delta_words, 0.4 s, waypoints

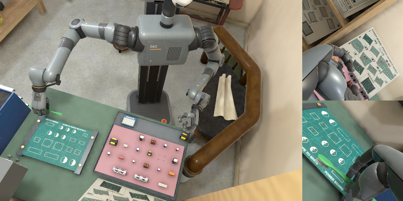R -492 1049 504, -7 100 3, -10 2 -100, 7, tips 17 34 123, 25 59 124, 6 57 125, -13 55 121. L 239 988 412, -93 -1 -36, -35 -21 91, 15, tips 17 -25 107, 26 -68 109, 6 -44 75, -13 -40 67. Base. Camera 1164, 7 87 49, 100 -8 0

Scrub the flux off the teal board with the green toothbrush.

R right 50 up 43 near 16 ccw 3 tipright 14 close 7t504528488i499483493m500491496r500496499 L right 0 open 2t500502500i501498500m500500499r500501500
